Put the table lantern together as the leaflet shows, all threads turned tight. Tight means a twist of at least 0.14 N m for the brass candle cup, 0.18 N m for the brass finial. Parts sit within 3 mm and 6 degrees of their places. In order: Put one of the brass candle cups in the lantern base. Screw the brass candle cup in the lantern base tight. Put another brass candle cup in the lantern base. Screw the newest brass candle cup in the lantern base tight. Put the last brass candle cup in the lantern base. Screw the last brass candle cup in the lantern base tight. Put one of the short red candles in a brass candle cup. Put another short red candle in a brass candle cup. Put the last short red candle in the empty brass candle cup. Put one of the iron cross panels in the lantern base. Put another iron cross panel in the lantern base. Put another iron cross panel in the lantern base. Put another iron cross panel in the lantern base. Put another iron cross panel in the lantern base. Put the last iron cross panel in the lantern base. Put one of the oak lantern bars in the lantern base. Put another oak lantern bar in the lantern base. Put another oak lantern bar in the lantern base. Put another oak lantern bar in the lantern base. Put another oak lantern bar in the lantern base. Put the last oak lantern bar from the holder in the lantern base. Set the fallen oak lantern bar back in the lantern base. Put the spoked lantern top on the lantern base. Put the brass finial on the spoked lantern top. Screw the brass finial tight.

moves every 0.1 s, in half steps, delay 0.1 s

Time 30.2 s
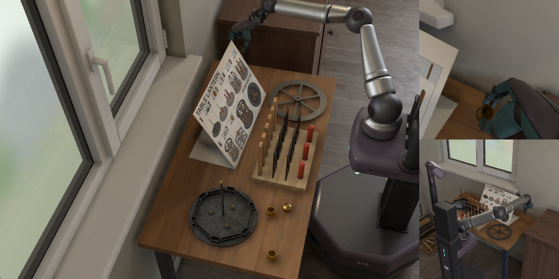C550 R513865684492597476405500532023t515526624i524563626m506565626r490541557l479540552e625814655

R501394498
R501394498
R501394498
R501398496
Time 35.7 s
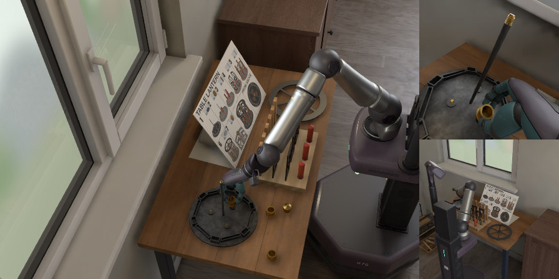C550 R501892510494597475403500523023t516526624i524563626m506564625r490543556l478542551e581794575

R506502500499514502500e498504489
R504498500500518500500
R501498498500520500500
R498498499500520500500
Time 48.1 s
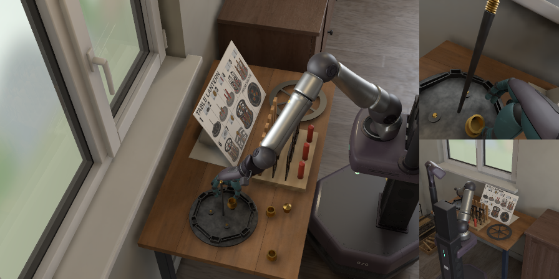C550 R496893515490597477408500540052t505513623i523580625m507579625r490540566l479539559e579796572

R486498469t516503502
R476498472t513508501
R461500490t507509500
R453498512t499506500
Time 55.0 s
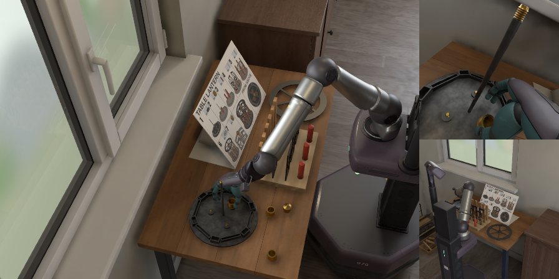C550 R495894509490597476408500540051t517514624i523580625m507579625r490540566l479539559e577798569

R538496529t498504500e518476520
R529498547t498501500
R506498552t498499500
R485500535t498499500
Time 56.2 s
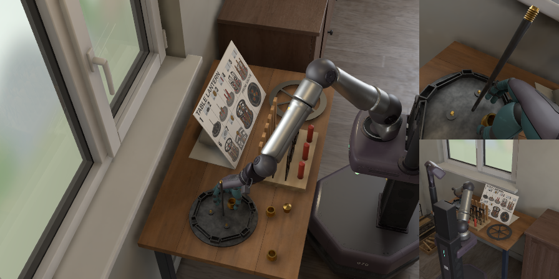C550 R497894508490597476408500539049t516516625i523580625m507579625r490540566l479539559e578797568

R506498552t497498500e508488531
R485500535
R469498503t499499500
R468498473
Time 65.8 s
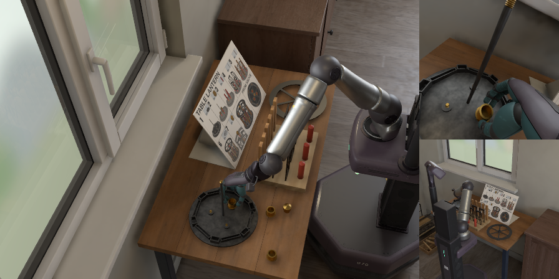C550 R501895510489597477410500543030t515523624i523568625m506568625r490540566l479539559e580795568

Rt500499500i500495500m500495500
Rt500499500i501500500m500495500
Rt501508498i500497499m500498499
Rt501518496i499494498m499495497r500500497l500500497
Rt502524493i498490497m499492496l501500497
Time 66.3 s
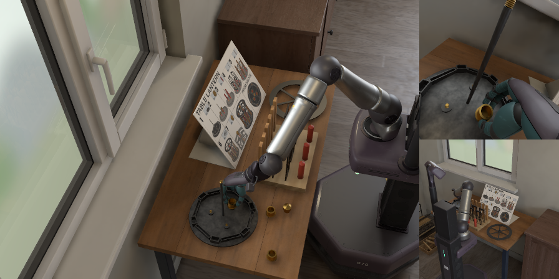C550 R501895511489597477410500543025t515524624i524565625m507563626r490540566l479539559e580795568

R502498501500510500500t502521494m499491496r500500497e495506496
R502498501500524500500t503521494i498489497m500490496r500500497l501501498e492510486
R504498501499538502500l501500498
R504498500499546502500r500500497l500500498
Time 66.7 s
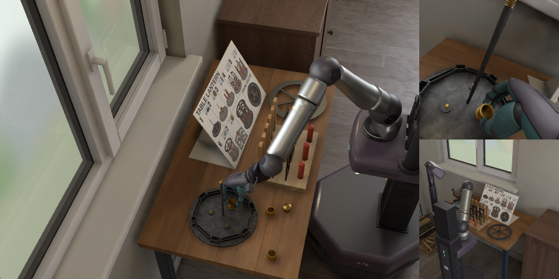C550 R501895510488597478412500548022t514527624i524564625m506564625r490540562l479540556e580796567

R504498500500552500500r500500497l500500498
R504498500500554500500
R504498500500554500500t508520494r499501498l500501498
R504498500500554500500
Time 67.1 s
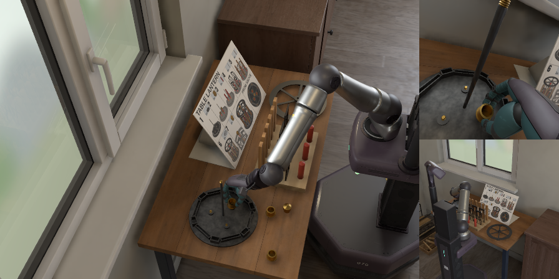C550 R501895510482597482430500571021t510528624i524564625m506564625r491540559l479540553e579798560

R503498499500554500500t510520494i498489496l500501498
R503498499500554500500t511520494r500501499
R503498499500552500500e483544461
R503500499500552500500t513521494m499489495r500501499l500501499
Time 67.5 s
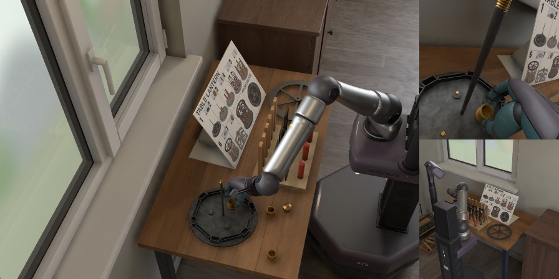C550 R501895510477597488456500590021t509528623i524564625m507564625r490541557l478541551e577804553

R504500500500548500500
R504498500500540500500
R504498500500526500500t512521494r500502499
hold
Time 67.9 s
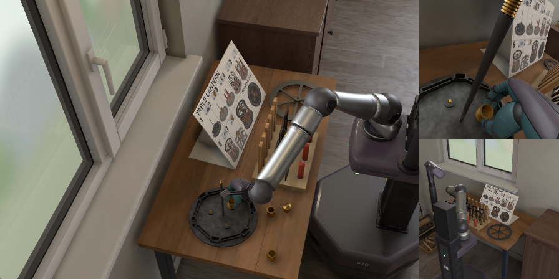C550 R502895510475597495483500599021t512528624i524564625m506563624r490542556l478542551e575810547

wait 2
Rt510516496i498491498m500493498
Rt503505499i499497499m500498499
Rt500499500i500501500m500501500
Rt500497500i500503500m500503500
Rt501495500i500505500m500505500
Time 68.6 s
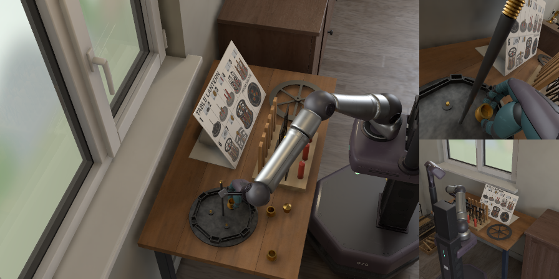C550 R502895510475597497489500599024t511526624i524566625m506564625r490543555l478542550e574812546

Rt503493500i500507500m500509500r500498504l500498504
Rt503496501l500499503
Rr500498507l501498505
R502498501500498500500m500501501r500499504
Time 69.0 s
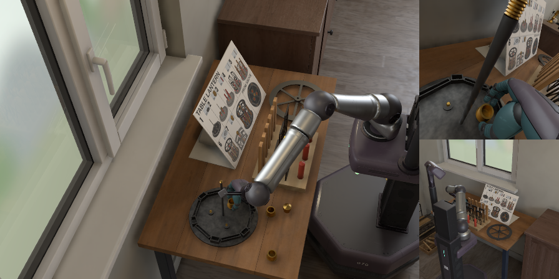C550 R501895510475597497489500599038t514520624i524573625m506573625r490541559l478541553e574812546

R501498503500490500500t501501500l500500502
R499498502500476500500r500500502l500500502
R499496504499450502500
R500496504499432502500r500500502e514446552
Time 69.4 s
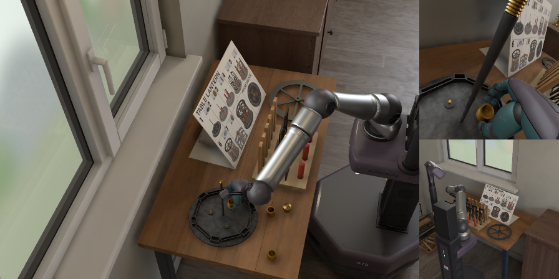C550 R501895510475597495480500598037t515521625i524573626m506573626r490541563l478540557e575811547

R502496505500434500500r500500502l500500502
R503498503500452500500
R502498501500474500500
R502498501500488500500l501500501
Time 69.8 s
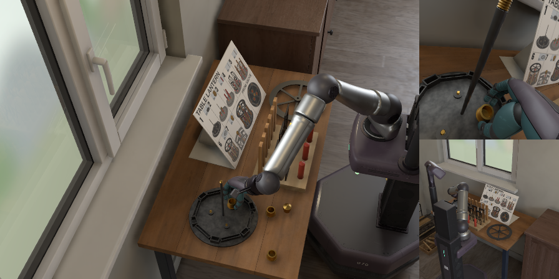C550 R501895510478597486447500585037t515521625i524573626m506573626r490541566l478539559e577802555

hold
hold
hold
Rt500506500i499494500m500494500
R503500503
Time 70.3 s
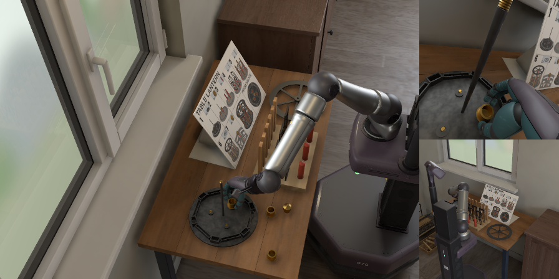C550 R501895510479597486444500583037t515521625i524573626m506573626r490541566l479539560e578801556

Rt500505500i500494500m500494500
Rt500500499i500494500m500494500
Ri500494500m500494500
Ri500496500m500497500
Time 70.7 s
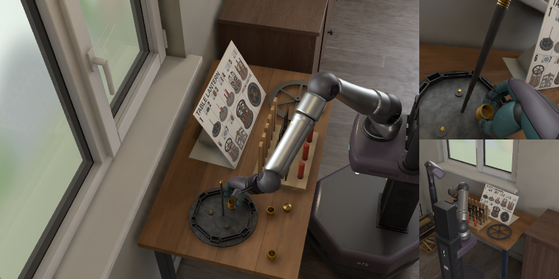C550 R501895510479597486445500583026t515524624i524565626m506565626r490541566l479539560e578801556

Rt501512498i499496499m500497498r500500499l500500499
R503498499499502502500t502523494i499492497m500493496r500500497l500500497
R503498499499510502500t502530490i498488495m499489494
R502498501500520500500t502527491r500500497l501500497
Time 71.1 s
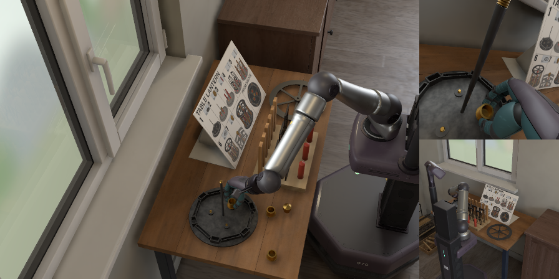C550 R501895510478597486445500584022t516526624i524564626m506563625r490541564l479539558e578801556

R502498501500532500500t502527491i498487495m500488495r500500497
R504498501500542500500l501500498
R504498500500546500500t504527491r500500497l500500498
R504498501500548500500
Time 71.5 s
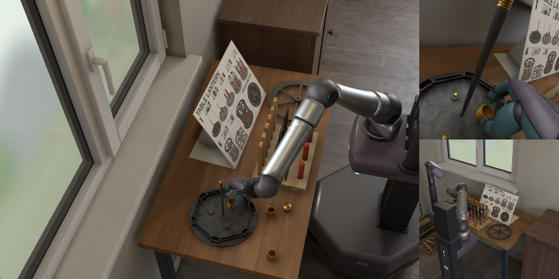C550 R501895510476597490463500593021t512527624i525563625m507564625r490540561l479539555e577805552

R504498501500542500500t508526491i497488496m499487494r500501497l500500498
R504498501500536500500
R506498502500522500500t512526492m498485494r499501498l500501498
hold
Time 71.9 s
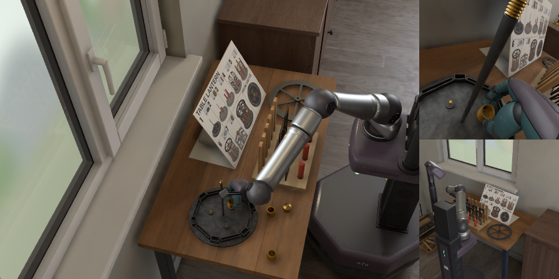C550 R501895510474597496485501599020t508528623i525562625m507565626r491541558l479540553e575811547

Rt514526492i497487496r499501499
Rt513526491i497486495m500488494l500501499
hold
Rt510520494i498489496m500491496r500501499
Rt503507499i499496499m500497499r500500499
Rt500499500i500501500m499501500r500499500l500499501
Rt500497500i500503500m499503500
Rt500496500i500505500m500505500
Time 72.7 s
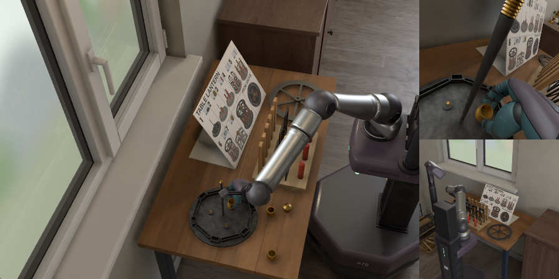C550 R502895510474597497488500599022t510526624i525564626m506563625r490542556l478541551e575811546

Rt503485500i499517500m500518500r500499502l501499502
Rt505484500i499514500m501515500r500499506l501499505
Rt504492500r500500505
Rr500500503
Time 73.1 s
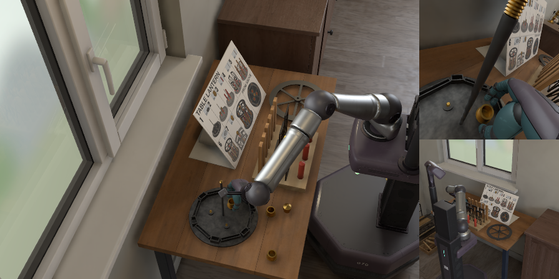C550 R501895510474597497488500599050t513514624i524578626m506578625r490540559l478539554e575812546

Rt501502500r500500502l500500502
R502496501r500500502
R502486501r500500502l500500502
R504474500500498500500r500500502
R510452495501486498500r500500502l501500501e511474515
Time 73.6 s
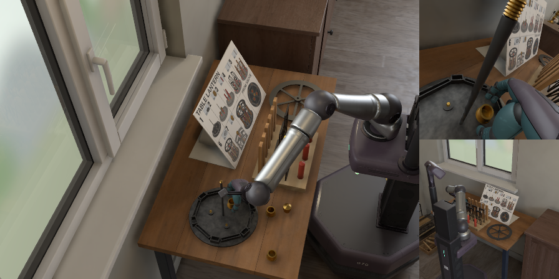C550 R501894510474597497488500599053t515513624i524581625m506580625r490541564l478539558e575811546

R521436489502468494500l501500501e520454527
R538442480505438487500
R554460469507410481500
R568482457512388479500
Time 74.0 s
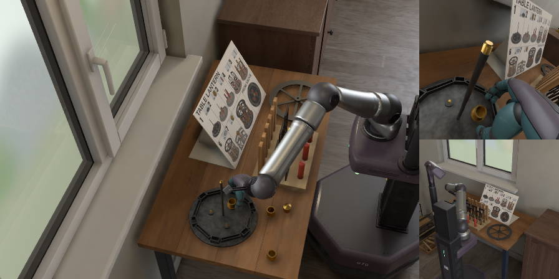C550 R504885508478597494471500596053t515513624i524581625m506580625r490541566l479539560e578804550

R570492452519380479500e532446551
R568498445522376483500e523460545
R563498441525376486500e517472541
R558498437526376493500e513480533
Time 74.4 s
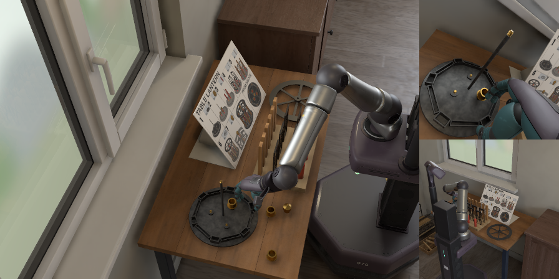C550 R516884500496600495416500555053t515513624i524581625m506580625r490541566l479539560e584794558

R555498433527376497500e505490527
R549498429527374502500e495498524
R544498425528374506500e485506522
R538498422525374514500e478516519
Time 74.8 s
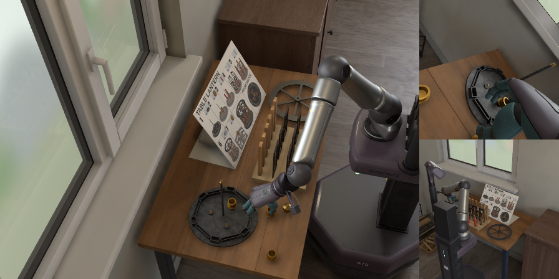C550 R526884489498599510402500482053t515513624i524581625m506580625r490541566l479539560e586791564

R534500421521376517500e466528521
R527500418517376522500e455542523
R520502418512378524500e437562525
R515516422508384524500e424584527
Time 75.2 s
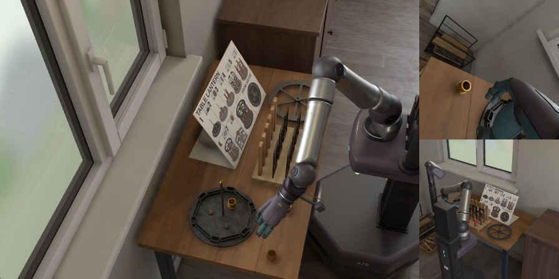C550 R531884475478596516442500419053t515513624i524581625m506580625r490541566l479539560e581795567

R511534431504396523500e419604523
R506546451500424517500e432596515
R504546472498454510500e453576506
R502532488498478506500
